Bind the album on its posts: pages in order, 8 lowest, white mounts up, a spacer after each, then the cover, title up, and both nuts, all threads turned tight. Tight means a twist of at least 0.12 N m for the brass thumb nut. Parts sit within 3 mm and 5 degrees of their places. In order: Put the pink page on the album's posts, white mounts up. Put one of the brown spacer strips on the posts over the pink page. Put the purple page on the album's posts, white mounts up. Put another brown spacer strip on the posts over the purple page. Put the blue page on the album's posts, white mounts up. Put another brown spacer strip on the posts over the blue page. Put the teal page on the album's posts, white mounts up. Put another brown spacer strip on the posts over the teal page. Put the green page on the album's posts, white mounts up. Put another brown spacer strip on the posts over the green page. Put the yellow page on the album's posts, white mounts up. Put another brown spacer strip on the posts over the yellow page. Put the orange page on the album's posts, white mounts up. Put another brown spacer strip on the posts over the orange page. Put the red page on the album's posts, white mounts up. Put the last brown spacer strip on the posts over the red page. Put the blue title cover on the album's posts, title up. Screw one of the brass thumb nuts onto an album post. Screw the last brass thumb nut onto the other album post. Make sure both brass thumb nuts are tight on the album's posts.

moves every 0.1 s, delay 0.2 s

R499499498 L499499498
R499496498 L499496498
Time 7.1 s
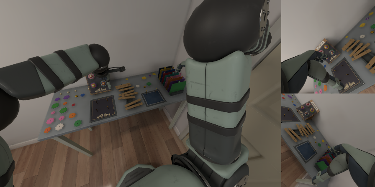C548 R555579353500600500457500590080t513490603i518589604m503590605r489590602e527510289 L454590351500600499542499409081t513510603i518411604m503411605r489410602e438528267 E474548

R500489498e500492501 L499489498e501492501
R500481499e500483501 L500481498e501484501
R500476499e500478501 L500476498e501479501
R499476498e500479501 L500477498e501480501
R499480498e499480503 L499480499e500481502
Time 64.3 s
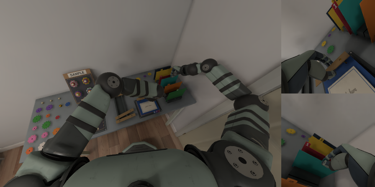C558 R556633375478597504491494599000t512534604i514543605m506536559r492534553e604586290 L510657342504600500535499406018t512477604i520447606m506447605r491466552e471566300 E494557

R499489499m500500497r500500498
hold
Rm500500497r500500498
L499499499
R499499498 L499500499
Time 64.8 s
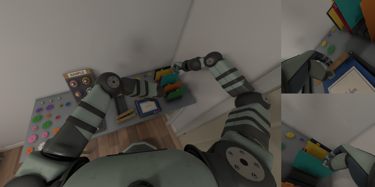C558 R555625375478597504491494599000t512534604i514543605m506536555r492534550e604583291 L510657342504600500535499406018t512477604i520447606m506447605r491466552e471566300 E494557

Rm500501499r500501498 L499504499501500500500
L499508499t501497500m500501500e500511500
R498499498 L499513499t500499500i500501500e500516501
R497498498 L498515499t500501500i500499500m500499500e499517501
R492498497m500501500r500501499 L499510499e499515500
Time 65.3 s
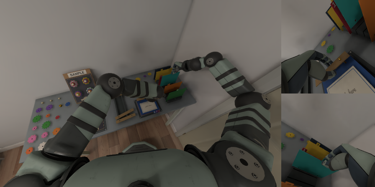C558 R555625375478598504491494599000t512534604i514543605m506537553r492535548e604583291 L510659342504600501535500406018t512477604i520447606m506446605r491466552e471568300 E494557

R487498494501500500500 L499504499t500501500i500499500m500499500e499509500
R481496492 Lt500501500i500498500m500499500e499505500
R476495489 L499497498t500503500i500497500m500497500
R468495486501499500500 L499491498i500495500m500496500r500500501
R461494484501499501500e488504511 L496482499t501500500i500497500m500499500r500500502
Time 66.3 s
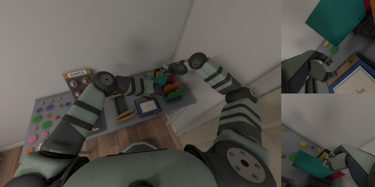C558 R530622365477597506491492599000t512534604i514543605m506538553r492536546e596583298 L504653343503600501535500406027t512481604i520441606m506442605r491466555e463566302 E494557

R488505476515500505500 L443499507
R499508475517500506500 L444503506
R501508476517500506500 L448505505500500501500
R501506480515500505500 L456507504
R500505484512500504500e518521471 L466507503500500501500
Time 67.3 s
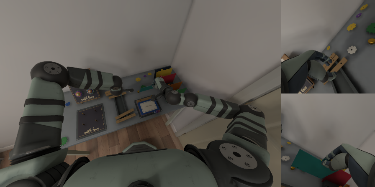C558 R518626347465584543494453588000t512534604i514543605m506538553r492536546e607597282 L459653349500600500534500406029t512481604i520441606m506441605r491466555e427557302 E494557

R501505486512501504500 L490508500
R501507484516501505500 L494505500
R502509480519501506500
R502510478520501506500
R502510477520501506500
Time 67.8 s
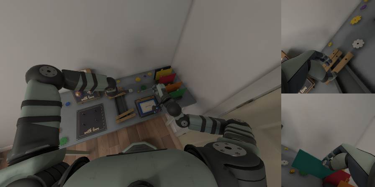C558 R519628340460570559499436576000t512534604i514543605m506538553r492536546e604613272 L453658350500600500534500406029t512481604i520441606m506441605r491466555e423559301 E494557

R501511477520501507500e490522476
R501512477520501507500e489521476
R500511477519500507500e486520478
R500511478519500506500e484520476
R501512478520500506500e480522472
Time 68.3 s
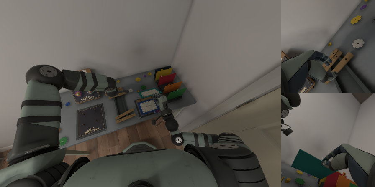C558 R520633330455541579509413549000t512534604i514543605m506538553r492536546e599624260 L453658350500600500534500406029t512481604i520441606m506441605r491466555e423559301 E494557

R501513477519501506500e476522469
R501516473516500506500e475519467
R501519471512500504500e476516465
R500521473e480511466
R500519478e485506474
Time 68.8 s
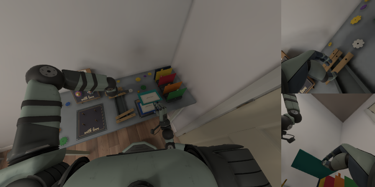C558 R520639318452508588519404519000t512534604i514543605m506538553r492536546e589634245 L453657350500600500534500406029t512481604i520441606m506441605r491466555e423559301 E494557

R501511487
hold
hold
hold
hold
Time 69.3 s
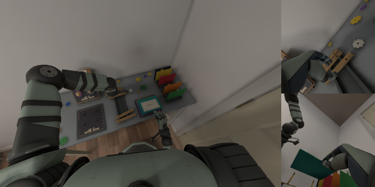C558 R521647309452503588520403514000t512534604i514543605m506538553r492536546e583637234 L453658350500600500534500406029t512481604i520441606m506441605r491466555e423559302 E494557

hold
hold
L501499499
hold
hold
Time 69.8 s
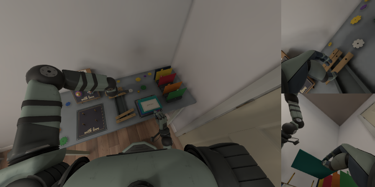C558 R521647309452503588520403514000t512534604i514543605m506538553r492536546e583637234 L453658350500600500534500406029t512481604i520441606m506441605r491466555e423559302 E494557

R499500500
R498501504501500500500 L500502499
R498502508501499500500t503512496i502490497 L500506499499500500500
R497503512501499500500 L500510499
R497505513 L500513499
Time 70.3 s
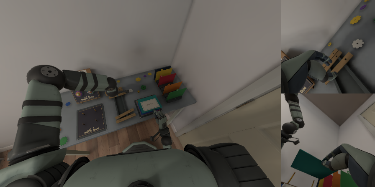C558 R520647311452502588520403513000t512534604i514543605m506538553r492536546e582638235 L453658350500600500534500406029t512481604i520441606m506441605r491466555e423559302 E494557

R497506508 L500512499
R499506502 L499510499
R500507499 L500506498
R500508499 L501502497
R499507500 L502500494
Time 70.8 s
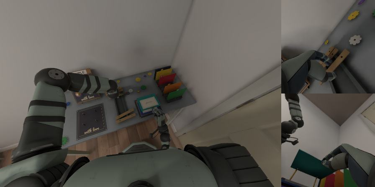C558 R519650315451502587520403513000t513534604i515543606m506538553r492536546e579639237 L453664350500600499534499406029t512481604i520441606m506441605r491466555e425563302 E494557

R500505500 L502499493
R500502500 L502499494
L501498496
L500497499
L499496501
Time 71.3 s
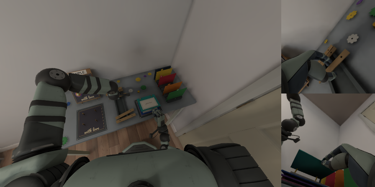C558 R519653315451502587520403513000t513534604i515543606m506538553r492536546e576641237 L454664348500600499534499406029t512481604i520441606m506441605r491466555e425564303 E494557

hold
hold
hold
R500503499 L499503500500502500500
R500508499498500500500 L499506501500504500500
R500513499493500499500 L499506500500504500500
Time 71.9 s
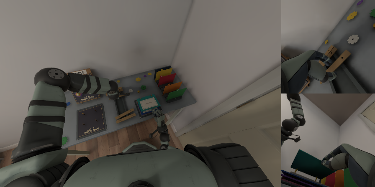C558 R519653315451502587520403513000t513534604i515543606m506538553r492536546e576641237 L454664348500600499534499406029t512481604i520441606m506441605r491466555e425563303 E494557

R500516498490500498500t501509497i500492497 L500504499t500498500i500504499m500502500
R500515498489500497500t501503499i500497499 Lt500495500i500507499m500505500
R500512498491500497500t500499500i500501500 L500500499i500506500
R500506498495500498500 Lt500495500i500504500m500505500
Ri500502501 Lt500496500i500505500m500505500
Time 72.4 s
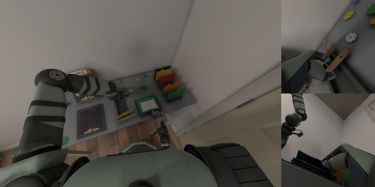C558 R519660315452515586517405526000t513532605i515543605m506538553r492536546e577640236 L454666349500600499530499404022t512479604i520445605m506444605r491466555e424564303 E494557

R500500499t500501500i500503501 Lt500501500i500501500m500505500
R501499497t501499499i500505500 L500497499t501496499i499502499m499501499
R503499491t500494499i499510499m500499503r500499503e502499492 L500490499r500500499
R505499484i499508499m500499506r500498505 L500483499t501493498i499503499m500501499r500500498
R505495481497500499500t500495500i499506499m500498506r500498507 L500479499t500494499i500503500
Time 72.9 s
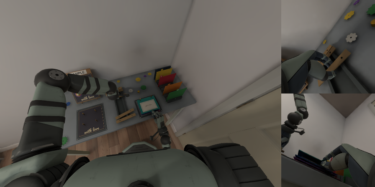C558 R520662314452518586516406529000t513531604i515546606m506538553r492536546e579639236 L454665349500600499530499404018t512478605i520448605m505447605r491466555e424564302 E494557

R505489484494500498500t500499501i499502500m499499506 L500480499e495490497
R505481492490500497500i499500500r500500504 L500487499
R506475500486500496500t500501500
R510473512483499494500m500501501 Lr500500499
R515474522482499494500
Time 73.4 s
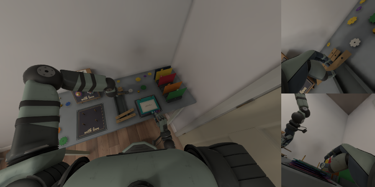C558 R523656308453529583513409539006t513526605i513553606m505536561r492534554e588634233 L454657349500600499530499404018t512477605i520448606m506446605r491466553e422559301 E494557

R518474528482499494500e534469520
R520475530482500494500m500500501 L500499499
R521475531481500493500 L500499499
R521475532481499493500
R520476531481499494500
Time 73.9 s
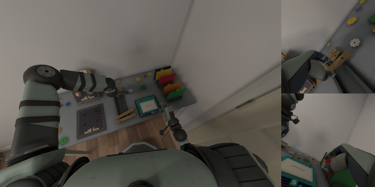C558 R531645320457559568504426567005t513526604i513552605m505537562r492534555e607619241 L454657349500600499530499404018t512477605i520448606m506446605r491466552e422559301 E494557

R520477529482500494500
R520479526483500494500e519438525
R519482523485500494500e513445517
R520485522486501494500e506461511
R520485522486500495500e502475510
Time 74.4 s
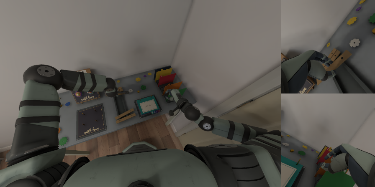C558 R542634335464582544495451587005t513526604i513552605m505537563r492534555e620592256 L454657349500600499530499404018t512477605i520448606m506446605r491466552e422558301 E494557

R522486521486500495500e498485513
R525489518484500495500
R529494514482500494500
R527500506483500494500
R518506497487500495500
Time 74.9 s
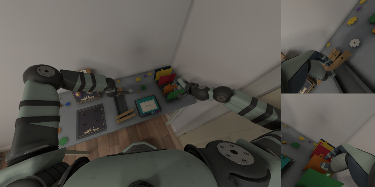C558 R554628345472594521492475597005t513526604i513552605m505537563r492534555e621578262 L454657349500600499530499404018t512477605i520448606m506446605r491466552e422559301 E494557

R509507493492500497500
R503504494
R500501497499500499500
hold
hold
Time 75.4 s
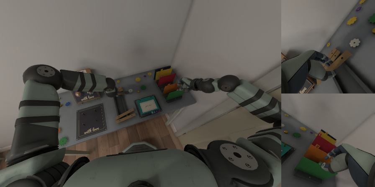C558 R562630345477597506491492599005t513526604i513552605m505537563r492534555e620578265 L454657348500600499530499404018t512477605i520448606m506446605r491466552e422559301 E494557

hold
hold
R499503499 L509497498
R499508499t500501500i500498500 L521495497501499499500
R499512499499500499500t500504500i501495500 L536493497
R500513499 L546492496500498499500
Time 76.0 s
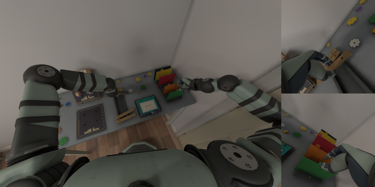C558 R562631345478597505491492599005t513526604i513552605m505537563r492534555e620578266 L455657348500600499530499404018t512477605i520448606m506446605r491466552e423558301 E494557

R499509499t500504500i501495500 L551491495500498499500
Rt500504500i500495500 L552491495500498498500
Rt500504500i500495500 L553492495501498498500
Rt500504500i500496499 L553493495501497498500e545510500
R499499499t500502500i500498499 L553496495
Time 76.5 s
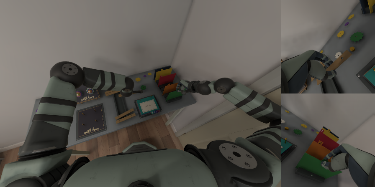C558 R561636345478598504491494599000t513531604i514546606m505537563r492534555e619580266 L478653347502600499532499405018t512477605i520448606m506446605r491466552e441559304 E494557

Rt500504498i501494498m500500499 L550499496500498498500
R499497499t501508497i502490497m500500497r500500498 L539503496
R499493499t501511495i502487495 L526505497500499499500
R498483499t501511496m500500497r500500497 L511504498
R498476500t501512496m500500497 L502501498
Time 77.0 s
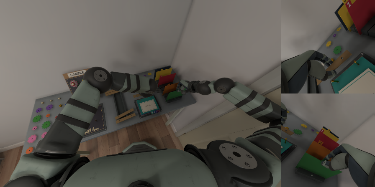C558 R561636345478598504491494599000t513533604i514544606m505537561r492534555e619580266 L504652345505600500536498407018t512477605i520448606m506446605r491466552e463563302 E494557

R498476499r500500498
R498481499i502489496m500500497r500500498 Lt502495499i499504499
R499489499
Rt502511496m500500497r500500498e501495501
hold
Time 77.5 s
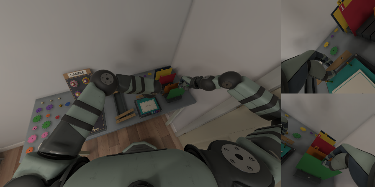C558 R561626345478598505491493599000t512534604i514543605m505537557r492534551e619578268 L507653345505600500536498407018t512477605i520448606m506446605r491466552e467565302 E494557

Rm500500498r500500498
hold
hold
Rm500501499r500501499
Lt500495499
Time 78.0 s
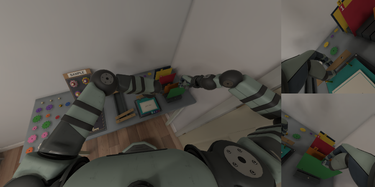C558 R561625345478598504491493599000t513533604i514543605m505537554r492534549e619576268 L507653345505600500536498407018t513477605i520448606m506447605r491466552e466565302 E494557

L498500500
hold
Rr499501499
hold
hold
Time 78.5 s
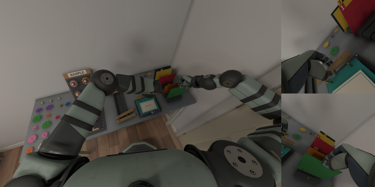C558 R561625345478598504491494599000t513533604i514543605m505538553r492535548e619576268 L507653345505600500536498407017t513477605i520448606m506447605r491466552e466565302 E494557

L500499495
L501500493500501500500
L502501492
L501502492500501500500
L500503494
L499504497
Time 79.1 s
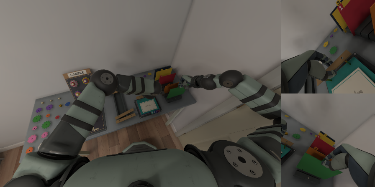C558 R561625345478598504491493599000t513533604i514543605m505538553r491536547e619576268 L508654343505600500535498406017t513477605i520448606m506447605r491466552e467565302 E494557

L499505499
L499504499t499495499i500503499
L499503499
L499502499
hold
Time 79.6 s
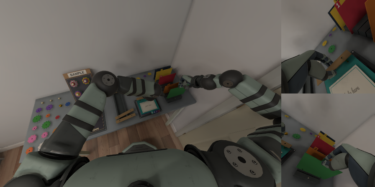C558 R561625345478598504491494599000t513533604i514543605m505538553r491536547e619576268 L508656342505600500535498406017t512477605i520448606m506447605r491466552e467566302 E494557

hold
hold
L499504499
L499509499t501496500i500502500
L499512498t500499500i500501500m500501500
Rt503512496i502490496 L499512498t500501500i500499500m500499500
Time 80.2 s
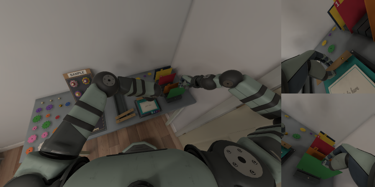C558 R561625345478598504491493599000t513533604i514543605m505538553r491536547e619576268 L508657342505600500535498406017t512477605i520448606m506447605r491466552e467567302 E494557

L500507499t500504500i500497500m500497500
R497498498 Li500497500m500497500
R492497496 Lt500504500i500494500m500496500r500500501
R487497494 L498496499t500501500i500497500m500499500r500500502
R481496492501499501500 L496485499t500504500i500495500m500496500
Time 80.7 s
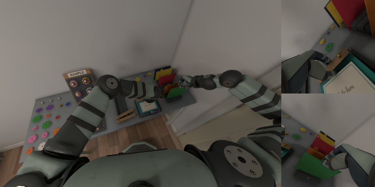C558 R561625345478598504491494599000t513534604i515543606m505538553r491536547e619576268 L508662342505600500535498406019t512478605i520447606m506445605r491466552e468570301 E494557

R475495490 L492474500t501503500r500500502
R468495487 L480468504t501501500
R461494485 L466469507500500501500
R454493483501500501500 L453478510e458482506
R451492482501499501500e475494538 L446489512499500501500
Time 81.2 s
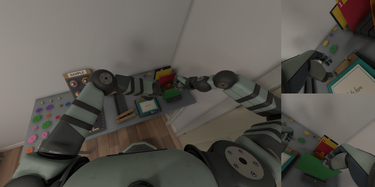C558 R550624341477597505490493599000t513534604i515544606m505538553r491536547e616577273 L504653343505600500535498406028t512482605i520441606m506441605r491466555e463564303 E494557

R451492483502499501500e471484541 L443497513r500500501
R454491486504500501500e466478541 L443502513500500502500
R467494496509500503500e478486524 L443506512
R480495507514500505500e494498506 L443507512500499502500
R489498513517501506500e505514494 L446511511
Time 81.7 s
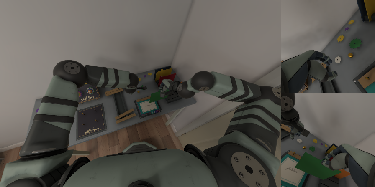C558 R527621333476597508490489599000t514534604i515544606m505538553r491536547e604573293 L478649349503600499535498406028t512481605i520441606m506441605r491466555e441557304 E494557

R491498514517501507500e512524486 L451512511
R493502509514501505500e514528482 L466512507501500501500
R495502505510501503500e512527483 L482508504
R495502501507500502500e510527483 L492505501
R495502500506499503500e509527481 L493506500
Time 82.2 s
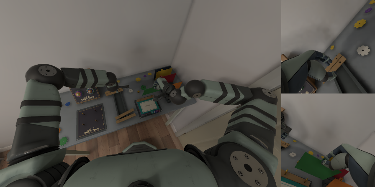C558 R519620339468589533493463593000t514534604i515544606m505538553r491536547e605579291 L453654355501600499536499407028t512481605i520441606m506441605r491466556e423559301 E494557

R494502500507499503500e505528482 L493506500
R495501501507500502500e500530486 L493505500
R496503499508500502500 L495503500
R497504497508500503500 L498501500
R500506495508501502500
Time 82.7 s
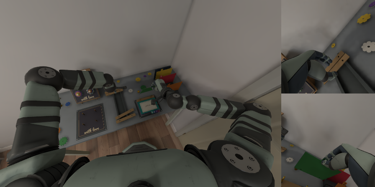C558 R517621341464583543494452588000t514534604i515544606m505538553r491536547e608593282 L449657357500600500536500407028t512481605i520441606m506441605r491466556e421561301 E494557

R500506495508501502500e486532492
R499506494508501502500
R498508491511501504500t503511495i501488495
R497512486515501505500
R498515482518501505500
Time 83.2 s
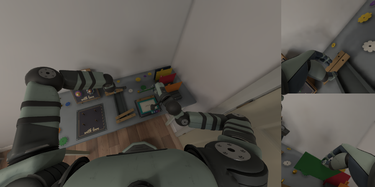C558 R516624339461575553497441581000t514534604i515544606m505538553r491536547e603609278 L448658357501600500536500407028t512481605i520441606m506441605r491466556e421561301 E494557

R499515480520501506500
R499515479520501506500e491523475
R499514480520501506500e490523470
R500514480519501506500e488523468
R500514479520500507500e485522468
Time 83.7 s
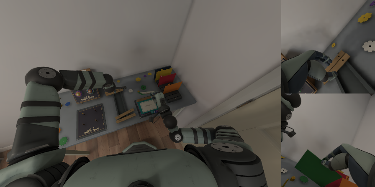C558 R516631331456551574505419559000t514534604i514543605m505538553r491536547e598622267 L449658357501600500536500407028t512481605i520441606m506441605r491466556e421561301 E494557

R499514479520500507500e481521468
R499514480520501507500e477521469
R500516477518501506500e475519467
R500518472514500504500e475516465
R501518469509500503500e479510464
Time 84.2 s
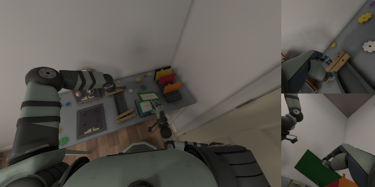C558 R515638322453518587516405528000t514534604i514543605m505538553r491536547e589634250 L448658357501600500536500407028t512481605i520441606m506441605r491466556e421561301 E494557

R501517471e485506465
R501512479e491502475
R500505490e496501489
Rt501511496i502489496e499500498
hold
